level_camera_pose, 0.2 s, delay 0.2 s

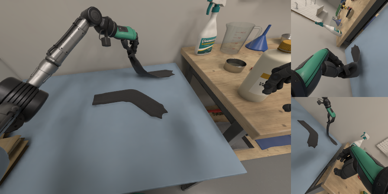R 283 185 168, -10 96 25, -35 -26 90, 30, tips 15 24 124, 21 69 125, 4 69 125, -13 70 122, -28 72 109. L -74 228 560, 7 90 43, -94 19 -26, 0, tips 15 -40 124, 21 -51 126, 3 -47 125, -13 -47 121, -28 -49 109. Base. Head 14 33. Camera 1217, -4 71 71, 100 5 0
R571546292490596525465474590030t500500500i500500500m500500500r500500500l500500500 L481557390507590543406519474000t500500500i500500500m500500500r500500500l500500500 B500500500 E500500

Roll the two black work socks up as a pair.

Rl500501500 L489547385511588546405522480000t506458475i498526486m502512493
